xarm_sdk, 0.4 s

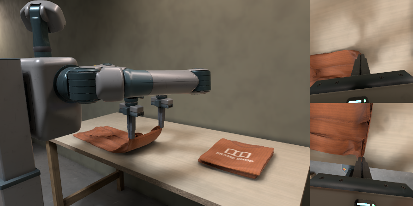R 402 -107 123, 0 6 -100, -4 -100 -6, 3. L 636 -118 122, 0 6 -100, -5 -100 -6, 2. Base. Camera -356 -888 503, 76 62 -19, 63 -78 -3
right.set_servo_cartesian([401.9, -107.4, 122.6, -176.6, 0.0, -2.3])
right.set_gripper_position(18)
left.set_servo_cartesian([636.0, -118.2, 121.6, -176.7, 0.2, -2.7])
left.set_gripper_position(15)
base.move(0.0, 0.0, 0.0)

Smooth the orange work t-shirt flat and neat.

right.set_servo_cartesian([402.2, -89.5, 147.2, -177.5, -0.1, -2.3])
right.set_gripper_position(0)
left.set_servo_cartesian([637.5, -102.6, 146.0, -177.6, 0.1, -2.7])
left.set_gripper_position(0)
